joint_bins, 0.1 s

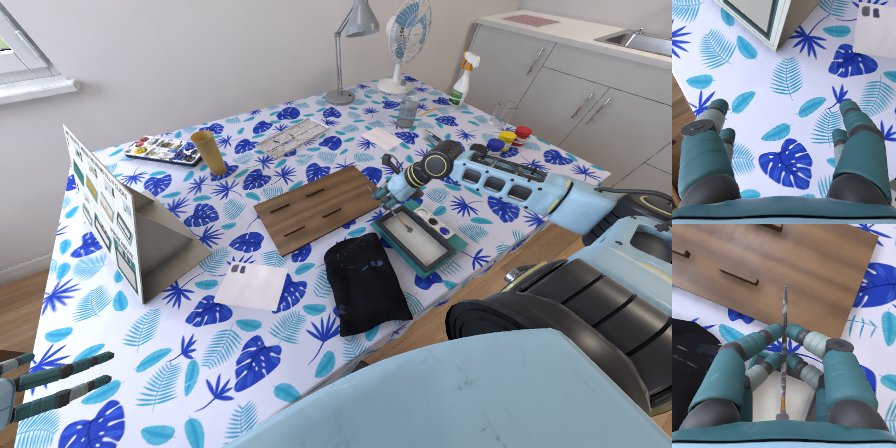R joints -7 80 -4 112 81 -53 80, 485 -360 81, 46 26 -85, 50 -87 0, 0, tips 19 -7 130, 19 9 130, -19 8 130, -19 -9 131. L joints -1 146 -43 140 45 9 151, 351 360 122, 46 -21 -86, -42 -91 0, 112, tips 19 66 131, 19 -66 131, -19 -66 131, -19 66 131. Torso joints 622. Base. Head -26 52. Camera 119 -33 565, 55 -27 -79, -44 -90 0

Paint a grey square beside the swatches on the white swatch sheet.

111 132 141 131 130 132 129 0 128 128 128 128 128 128 128 128 128 128 128 128 128 128 128 128 128 128 128 255 128 128 128 128 128 128 128 128 128 128 128 128 128 128 128 128 128 128
